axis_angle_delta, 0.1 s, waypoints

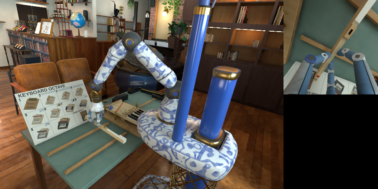R 452 218 74, 0 0 -100, -2 100 0, 23, tips 0 -8 146, 21 14 146, -21 13 146. Base. Camera -282 758 650, 55 -74 -38, -78 -62 8

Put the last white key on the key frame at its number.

position: 0.3 -2.3 1.6; rotation: -0.93 -0.38 -0.03 0.5; gripper: 0.8; thumb: 0.0 1.3 -0.7; index: -0.3 -0.9 -0.3; middle: 0.3 -1.0 -0.3
base: 0.0 0.0 0.0
